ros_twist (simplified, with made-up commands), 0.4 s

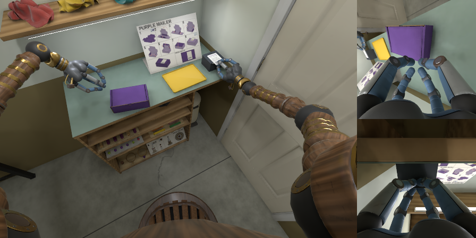R 968 -411 936, 94 34 -5, -21 68 71, 5, tips 0 -12 180, 13 0 180, 0 13 180, -14 0 180. L 791 337 1003, 5 -57 -82, -76 50 -41, 20, tips 0 20 179, 20 0 179, 0 -20 179, -19 0 179. Base. Head -7 57. Camera 108 -9 1645, 53 -7 -84, -13 -99 0

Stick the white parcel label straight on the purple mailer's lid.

right_twist: {linear: {x: -0.002, y: -0.004, z: 0.015}, angular: {x: -0.04, y: 0.10, z: 0.00}}
right_gripper: {position: 0.000}
right_thumb: {thumb_x: 0.000, thumb_y: 0.023, thumb_z: -0.017}
right_index: {index_x: -0.037, index_y: 0.000, index_z: -0.026}
right_middle: {middle_x: 0.002, middle_y: -0.036, middle_z: -0.025}
right_ring: {ring_x: 0.036, ring_y: 0.000, ring_z: -0.026}
left_twist: {linear: {x: 0.000, y: 0.000, z: 0.000}, angular: {x: 0.00, y: 0.00, z: 0.00}}
left_gripper: {position: 0.020}
left_thumb: {thumb_x: 0.000, thumb_y: 0.000, thumb_z: 0.000}
left_index: {index_x: 0.000, index_y: 0.000, index_z: 0.000}
left_middle: {middle_x: 0.000, middle_y: 0.000, middle_z: 0.000}
left_ring: {ring_x: 0.000, ring_y: 0.000, ring_z: 0.000}
cmd_vel: {linear: {x: 0.000, y: 0.000}, angular: {z: 0.000}}
head: {pan: 0.00, tilt: 0.00}
